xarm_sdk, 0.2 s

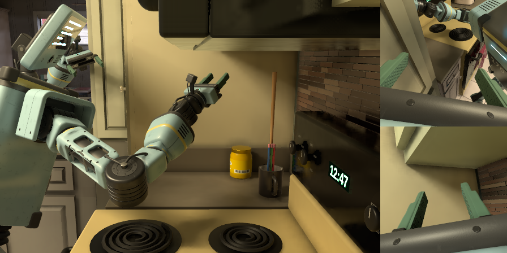R 504 -507 385, 86 0 51, -2 -100 5, 56. L 393 82 401, -23 -90 -37, -89 35 -30, 110. Camera -461 -1203 459, 75 63 -20, 65 -76 0
right.set_servo_cartesian([503.8, -507.0, 384.8, 5.7, -59.3, 173.7])
right.set_gripper_position(433)
left.set_servo_cartesian([392.7, 82.3, 400.6, -140.7, -61.8, -147.0])
left.set_gripper_position(850)

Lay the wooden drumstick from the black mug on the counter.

right.set_servo_cartesian([511.7, -537.9, 378.0, 3.8, -60.4, 166.3])
right.set_gripper_position(410)
